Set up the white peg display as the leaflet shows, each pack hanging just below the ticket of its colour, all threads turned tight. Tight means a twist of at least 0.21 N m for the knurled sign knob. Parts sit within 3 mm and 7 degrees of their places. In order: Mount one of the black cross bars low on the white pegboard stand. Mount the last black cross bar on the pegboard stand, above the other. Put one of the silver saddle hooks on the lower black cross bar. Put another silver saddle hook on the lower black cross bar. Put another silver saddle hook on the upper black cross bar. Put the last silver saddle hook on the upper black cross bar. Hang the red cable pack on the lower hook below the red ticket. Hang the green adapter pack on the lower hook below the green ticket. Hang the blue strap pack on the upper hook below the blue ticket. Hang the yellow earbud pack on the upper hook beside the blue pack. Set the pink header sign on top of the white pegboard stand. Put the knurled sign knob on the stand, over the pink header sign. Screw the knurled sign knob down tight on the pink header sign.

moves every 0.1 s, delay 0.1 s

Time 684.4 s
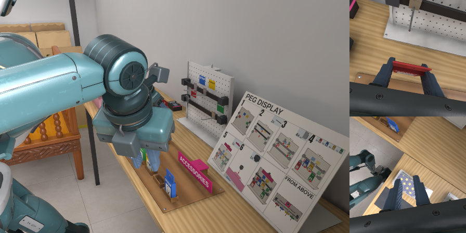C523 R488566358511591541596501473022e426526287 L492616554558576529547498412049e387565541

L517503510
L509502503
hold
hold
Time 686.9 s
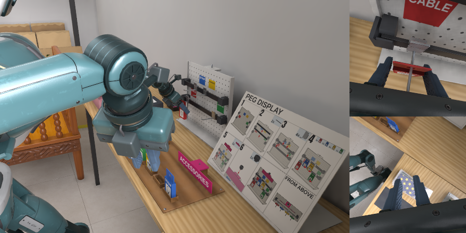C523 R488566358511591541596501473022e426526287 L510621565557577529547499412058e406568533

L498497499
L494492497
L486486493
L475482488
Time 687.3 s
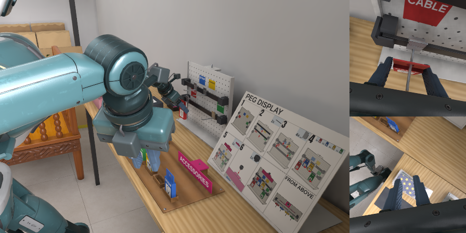C523 R488566358511591541596501473022e426526287 L508618564557577529547499412058e403567535

L465483481
L459488474
L460494465
L466497456
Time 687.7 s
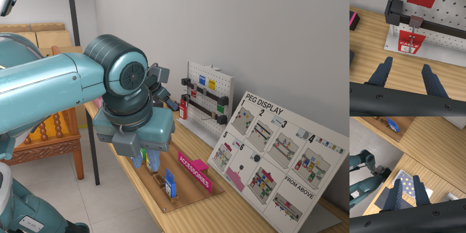C523 R488566358511591541596501473022e427526287 L492613553557577529547499412058e386564541

L474499450500500500500
L478500447
L480501446
L481501446
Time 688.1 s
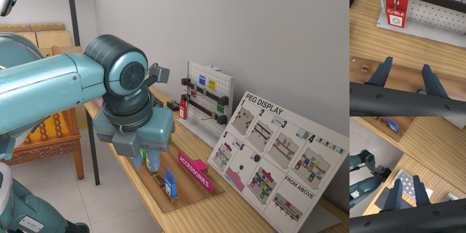C523 R488566358511591541596501473022e427526287 L482612531557576530547499412058e381565542

L481501446500501500500
L481500446
L481500447
L481500447
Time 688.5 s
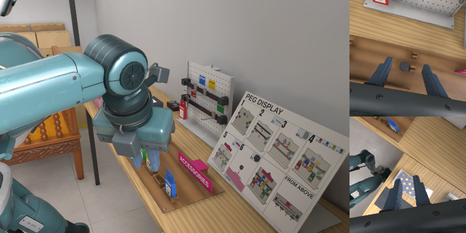C523 R488566358511591541596501473022e427526287 L474613509558576529546499411058e385569540

L480500447500501500500
L481500446
L482504450500500500505
L484512456500500500500
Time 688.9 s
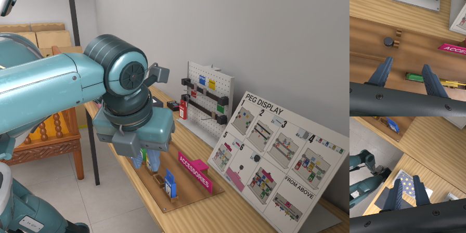C523 R488566358511591541596501473022e427526287 L467613487558576529546499411063e395577534

L488517469500500500503
L494518484
L499514496
hold
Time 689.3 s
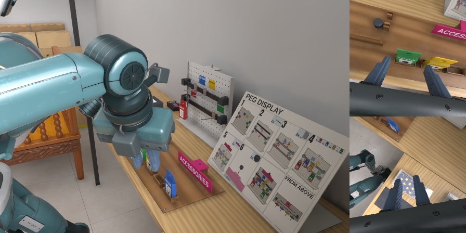C523 R488566358511591541596501473022e427526287 L464620478558576529546499411066e398584529

L500502500
hold
hold
L503503502
L505507503
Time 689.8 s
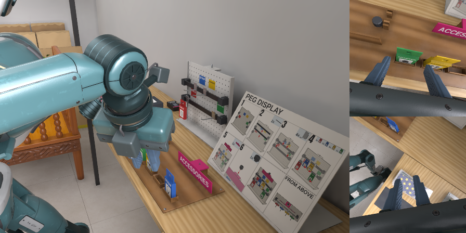C523 R488566358511591541596501473022e426526287 L464621478558576529546499411066e398584529

L509513505499499500500
L512517506
L512517507
L511515505
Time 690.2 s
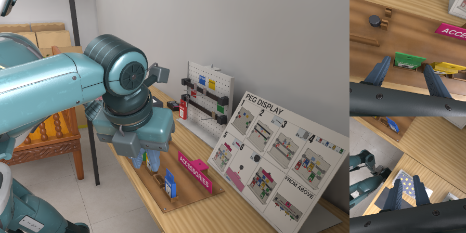C523 R488566358511591541596501473022e426526287 L468627481558577529547498412066e397585529

L509512504
L507509503
L503505502
hold
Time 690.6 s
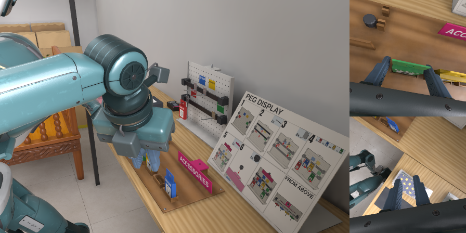C523 R488566358511591541596501473022e426526287 L471631482558577529546498411066e397585528

hold
L500500500500500501481
hold
hold
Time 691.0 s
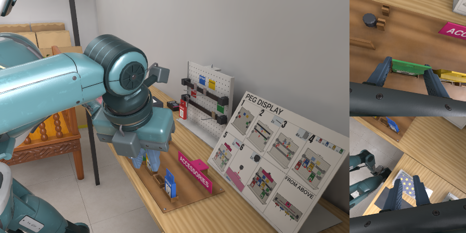C523 R488566358511591541596501473022e426526287 L471631482557577529546498411052e397585528

hold
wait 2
L500494500500499499497
L500488500
L501479501
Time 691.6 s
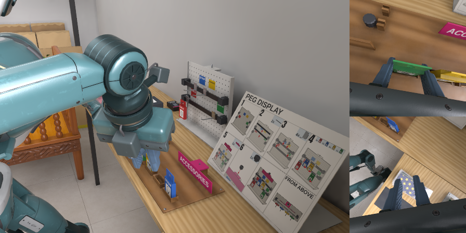C523 R488566358511591541596501473022e426526287 L471629482557577529547498412049e398585528

L502473501
L510468505
L520468510
L532476517
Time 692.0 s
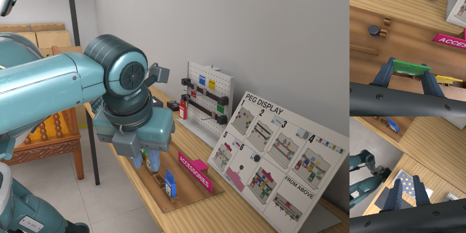C523 R488566358511591541596501473022e426526287 L474618484558576529547498412049e401580530

L541487521
L546496524
L546502524
L545505525
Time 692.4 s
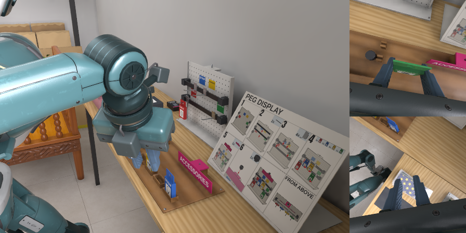C523 R488566358511591541596501473022e426526287 L491613493557577529547498412049e407576529

L545506525
L544506524
L542507522500501499500
L538507520
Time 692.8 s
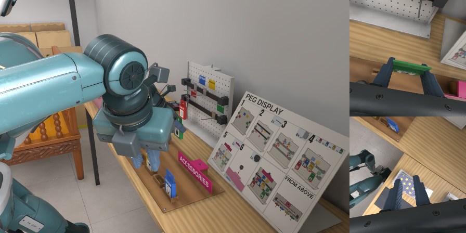C523 R488566358511591541596501473022e426526287 L511615504558577529547498412049e414574525

L533507518
L525505513
L516504508
L507502504
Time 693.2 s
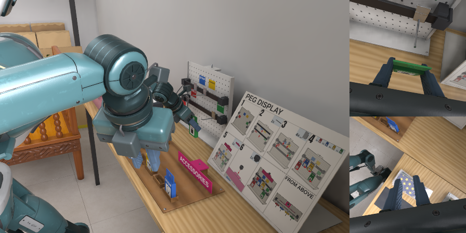C523 R488566358511591541596501473022e426526287 L522617510558576529547498412049e420574521

hold
L500500500
hold
L501500500
L505502501500500501500
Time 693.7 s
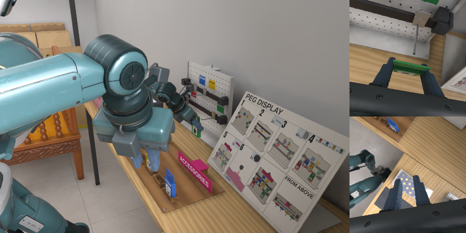C523 R488566358511591541596501473022e426526287 L523618511558576529547498412049e420574521

L509503502500500502500
L511504503
L511504504500500501500
L509504504
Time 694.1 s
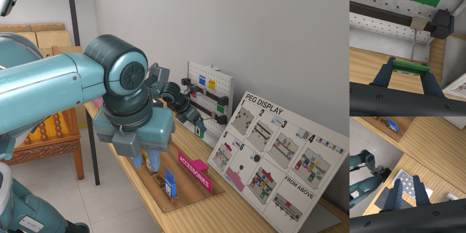C523 R488566358511591541596501473022e426526287 L527619512556577529547499412049e424573518

L508503504
L509503504
L510503505
L512502506
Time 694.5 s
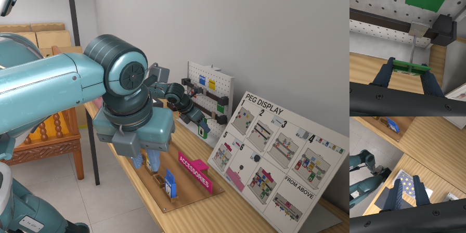C523 R488566358511591541596501473022e426526287 L531621514556578529547499412049e427573515

L513501507
L511502506
L508503504
L504502502
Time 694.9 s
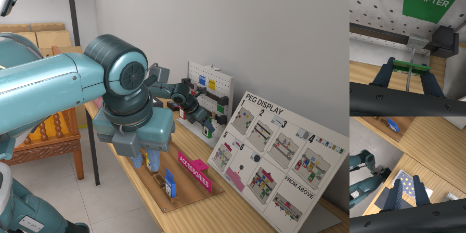C523 R488566358511591541596501473022e426526287 L535621516556578529547499412049e430572511

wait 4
L500501501
hold
hold
L499501500
L498501499
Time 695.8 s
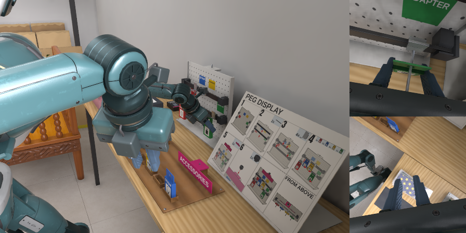C523 R488566358511591541596501473022e426526287 L536621517556577529547499412049e430572511

hold
L499501499500500501509
hold
hold
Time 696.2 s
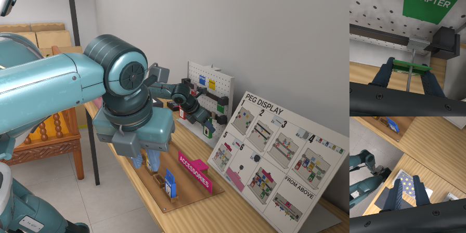C523 R488566358511591541596501473022e426526287 L535622516556578529547499412058e430572511

hold
L500499500
L497495498
L491489496
L481482491
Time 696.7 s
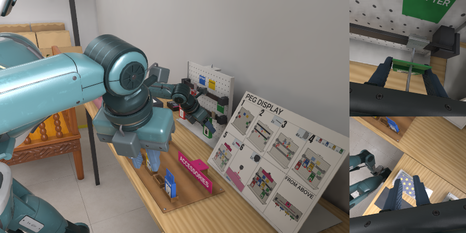C523 R488566358511591541596501473022e426526287 L534620516556578529547499412058e429572513

L471480485
L462485477e478498524
L458491469
L463495459500500502500
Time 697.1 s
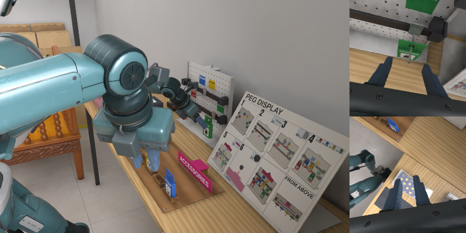C523 R488566358511591541596501473022e426526287 L521613508556578529547499412058e420571522

L472498451499500503500
L479499446498501503500
L481500444498501503500
L482500444499500503500
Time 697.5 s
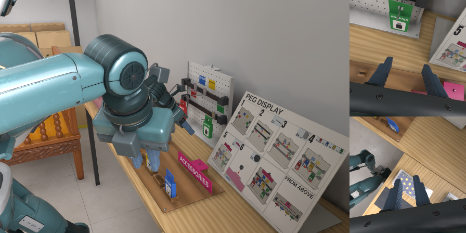C523 R488566358511591541596501473022e427526287 L510612488554580527546499411058e423574519

L483500444499500503500
L484499445498500503500
L483499445498500503500
L483499445499500503500
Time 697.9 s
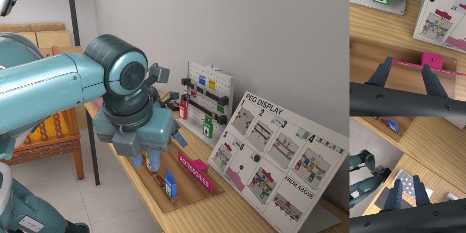C523 R488566358511591541596501473022e427526287 L503612465551582525546499411058e430577508

L483499445499501503500
L483499445498501503500
L483501447498500503505
L484508452499500503500
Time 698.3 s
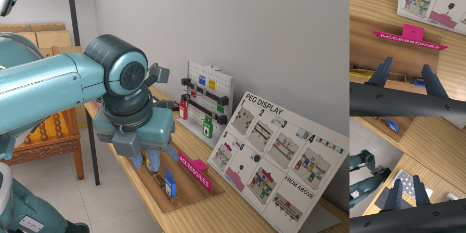C523 R488566358511591541596501473022e427526287 L496612441547585523545499411060e437579492

L487514460499500502503
L492517476
L497516491
L500510499
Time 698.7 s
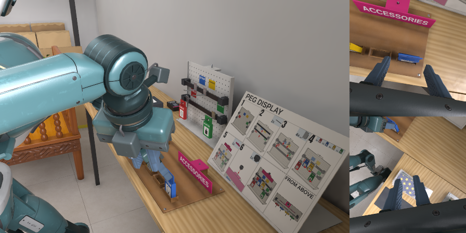C523 R488566358511591541596501473022e427526287 L492618427545586523546499411066e438582484

L500504500
hold
hold
hold
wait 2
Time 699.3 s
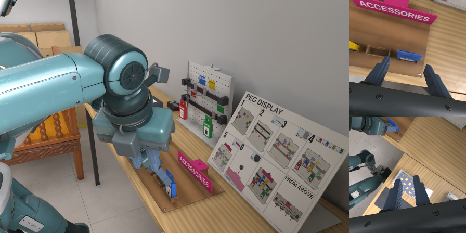C523 R488566358511591541596501473022e426526287 L492620427545586522546499411066e438582484

L501499500
hold
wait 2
L502504500
L504508501
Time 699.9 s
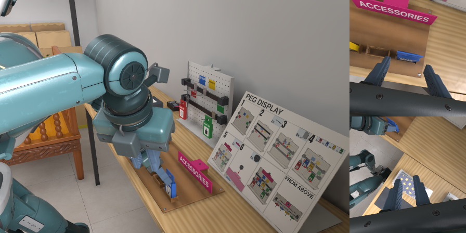C523 R488566358511591541596501473022e426526287 L492620427545586522546499411066e438582484

L507514503499499501500
L510519505
L510520505499499500500
L509517504
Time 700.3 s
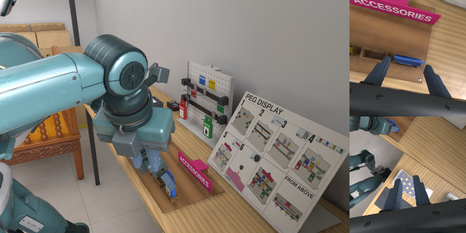C523 R488566358511591541596501473022e426526287 L496627429544587522547498412066e437584484

L507513503
L505510502
L502506501
hold
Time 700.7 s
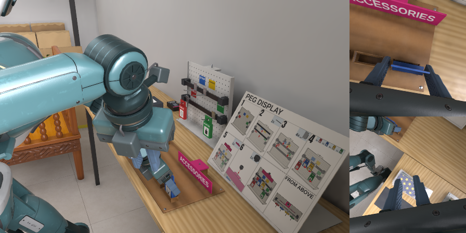C523 R488566358511591541596501473022e426526287 L498631430544587522547498412066e436585483

hold
L500499500500500500481
hold
hold
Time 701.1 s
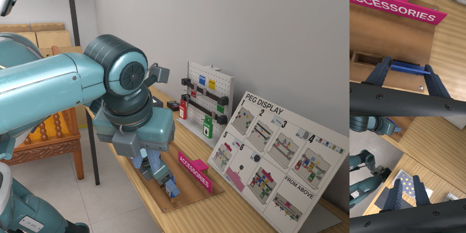C523 R488566358511591541596501473022e426526287 L498631430544587522547498412055e436585483

L500500500
hold
hold
L501494500500500500497
L501486500
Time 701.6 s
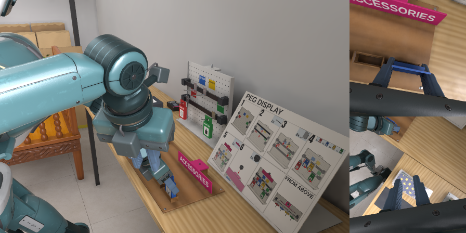C523 R488566358511591541596501473022e426526287 L498631430544587522547498412050e437585483

L501476500
L502471502500499500500
L514468508
L526470515
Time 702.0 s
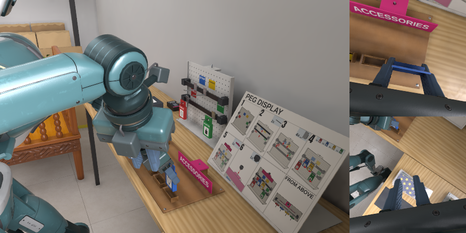C523 R488566358511591541596501473022e426526287 L500619431544587522547498412049e439580484

L531476528
L525483539
L512488549
L499491553
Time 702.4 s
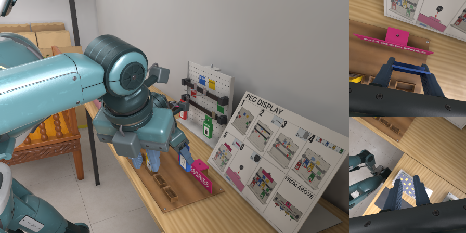C523 R488566358511591541596501473022e426526287 L510610449544587522547498412049e439574493

L492491555
L490491555
L491491555
L491492555
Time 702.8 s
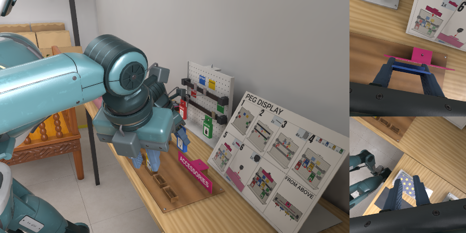C523 R488566358511591541596501473022e426526287 L506607469545587522547498412049e430573511

L491492554
L491492554
L492491554
L491491555
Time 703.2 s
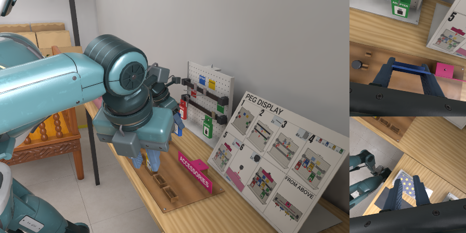C523 R488566358511591541596501473022e426526287 L502603492545587522547498412049e418570525

L491491555
L491491555
L491491555
L492492554
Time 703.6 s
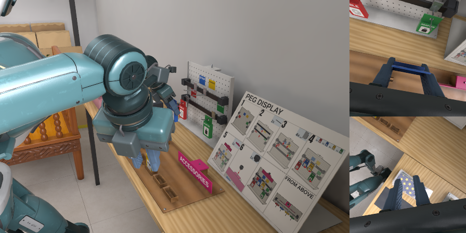C523 R488566358511591541596501473022e426526287 L498599515545587522547498412049e406566534

L495493553
L500494551
L511497543
L521502533
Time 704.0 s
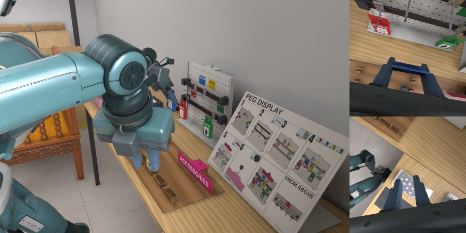C523 R488566358511591541596501473022e426526287 L498597536545587522547498412049e401563537

L523504520
L518503511
L509501504501501500500
L503500501
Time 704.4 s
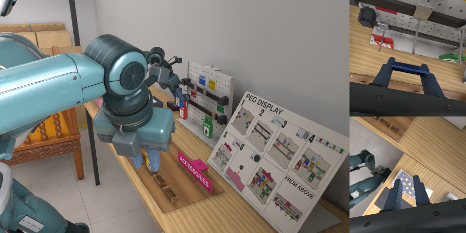C523 R488566358511591541596501473022e426526287 L505598543545587522547498412049e406562535

hold
hold
hold
L504501502
L509502504499500500500
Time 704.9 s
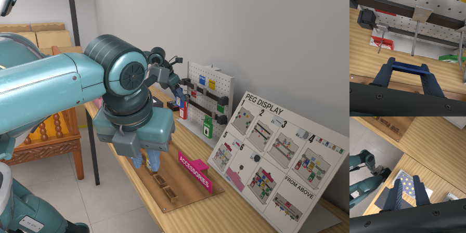C523 R488566358511591541596501473022e426526287 L506598543545586523547499412049e407563535

L511502505
L510501504
L508502504
L508503504
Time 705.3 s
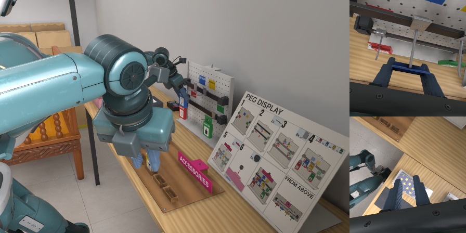C523 R488566358511591541596501473022e426526287 L510599545545587522547498412049e411562532

L508503505
L510503506
L512502506
L513502506
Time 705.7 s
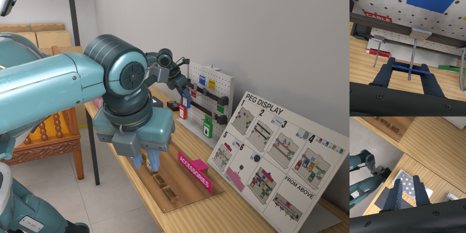C523 R488566358511591541596501473022e426526287 L514600547545587522547498412049e415562530

L511502505
L508503504
hold
L501500501
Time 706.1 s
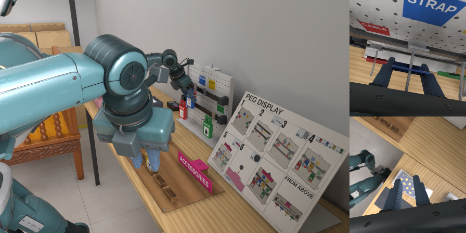C523 R488566358511591541596501473022e426526287 L518601549545587522547498412049e419561527

hold
hold
L500500500500500501509
hold
hold
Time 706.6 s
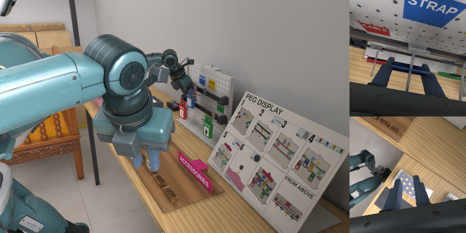C523 R488566358511591541596501473022e426526287 L518601549544587522547498412058e419561527

hold
L499497500
L496493499
L490485495
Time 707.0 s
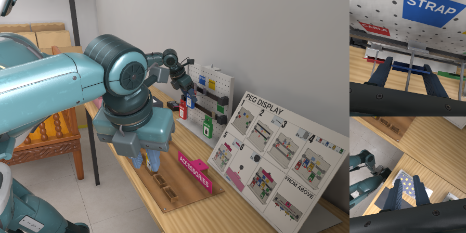C523 R488566358511591541596501473022e426526287 L517600549544587522547498412058e418561528

L481479491
L471480485
L462487478
L462496469
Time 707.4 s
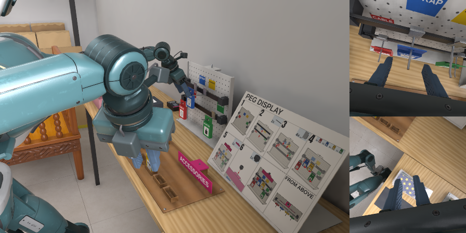C523 R488566358511591541596501473022e426526287 L506592542545587522547499412058e408560535

L467503461
L475509455
L480512452
L482514450500500500500
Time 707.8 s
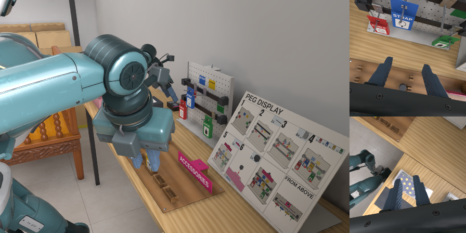C523 R488566358511591541596501473022e427526287 L495595525544587522547499412058e401564537

L483513450
L483513450
L484513451
L484513451
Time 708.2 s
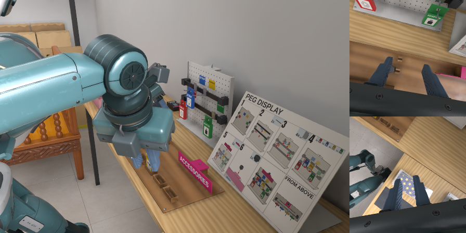C523 R488566358511591541596501473022e427526287 L488601504545587522547498412058e403568534

L484513451500501500500
L483512451
L483512451
L483513451
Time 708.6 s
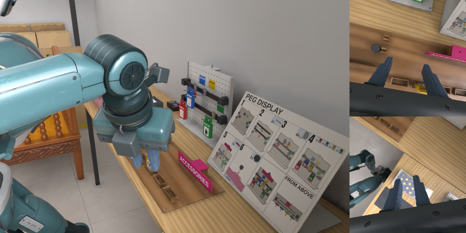C523 R488566358511591541596501473022e427526287 L481606483545587522546498411058e410574528

L484513451
L485516456500501500506
L488522464
L491524476500500500507
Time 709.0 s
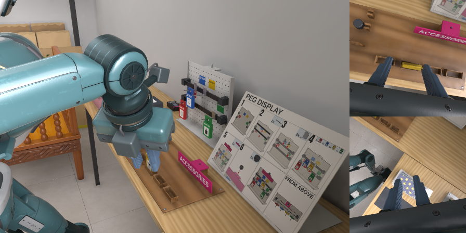C523 R488566358511591541596501473022e427526287 L475613465545587522545499411064e417581519

L496520488
L499513497
hold
hold
